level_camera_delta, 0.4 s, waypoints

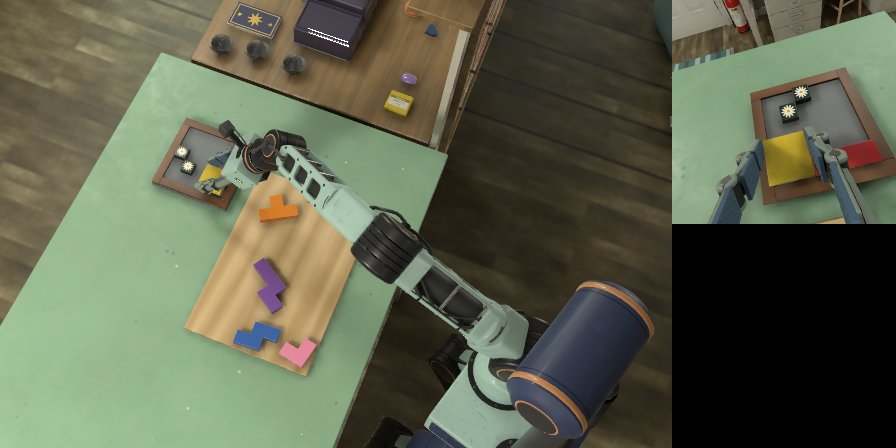R -198 1738 940, -57 79 23, 36 0 93, 54. Base. Camera 2660, 4 90 43, 100 -4 0

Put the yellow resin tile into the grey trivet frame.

R499507501500500500491 B500500500
